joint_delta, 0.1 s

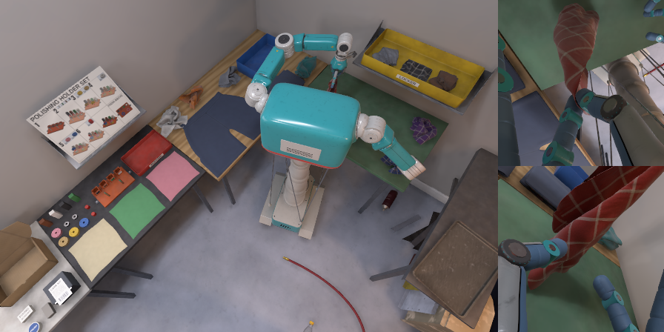R joints -9 54 -33 119 139 -19 -15, 328 -175 986, 49 86 -14, 87 -50 0, 36, tips 0 -25 123, 96 0 109, 0 25 123, -96 0 109. L joints 99 16 -66 81 -83 98 -4, 396 -57 1193, 1 1 -100, 0 -100 -1, 0, tips 0 3 124, 83 0 119, 0 -5 127, -83 0 119. Torso joints 580. Base. Camera -792 -85 2350, 40 22 -89, 35 -93 -8

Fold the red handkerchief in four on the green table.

R500500500500500500500501t500499500i500500500m500501500r500500500 L502500497499503498564500t500486491i502500499m500524486r499500498 B500500500
